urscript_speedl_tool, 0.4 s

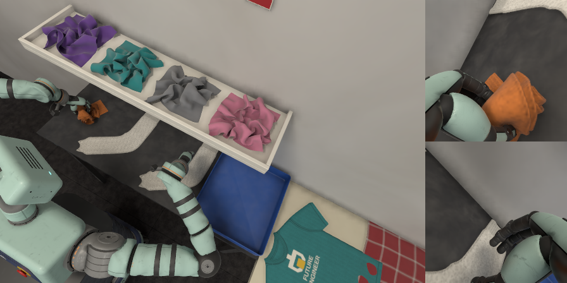R -11 875 337, 4 100 8, 46 -8 88, 43, tips 13 12 104, 18 67 105, 3 68 105. L -489 933 587, -11 99 -9, -80 -14 -58, 18, tips 13 -24 104, 18 -54 105, 3 -55 105. Base. Camera 1776, 10 89 45, 99 -12 0

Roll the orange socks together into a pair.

speedl(in_tool([0.000, 0.000, 0.000, 0.00, 0.00, 0.00]), a=5) # right
rq_move(119) # right
set_thumb([0.000, 0.000, 0.000]) # right
set_index([0.000, 0.000, 0.000]) # right
set_middle([0.000, 0.000, 0.000]) # right
speedl(in_tool([-0.002, -0.020, -0.019, -0.68, 0.01, -0.05]), a=5) # left
rq_move(249) # left
set_thumb([0.000, -0.003, 0.001]) # left
set_index([0.000, 0.003, 0.000]) # left
set_middle([0.000, 0.002, 0.001]) # left
set_base([0.000, 0.000, 0.000])
